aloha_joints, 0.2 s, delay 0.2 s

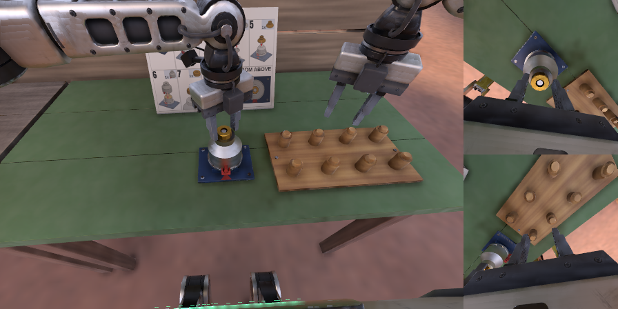R joints 110 58 -100 111 -78 93 -98, 406 -249 177, 0 0 -100, -50 -87 0, 45. L joints 98 15 -94 93 -83 88 111, 419 0 131, 0 0 -100, 54 -84 0, 46. Torso joints 376. Base. Head -3 52. Camera 115 -3 423, 62 -3 -78, -4 -100 0
[1.703, 0.254, -1.633, 1.625, -1.445, 1.535, 1.935, 0.42, 1.921, 1.013, -1.741, 1.941, -1.358, 1.624, -1.704, 0.41, 0.376, 0.000, 0.000, 0.000, -0.045, 0.902]

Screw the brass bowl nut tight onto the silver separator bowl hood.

[1.703, 0.254, -1.632, 1.625, -1.446, 1.535, 1.926, 0.20, 1.920, 1.013, -1.741, 1.941, -1.358, 1.624, -1.705, 0.41, 0.376, 0.000, 0.000, 0.000, -0.044, 0.900]
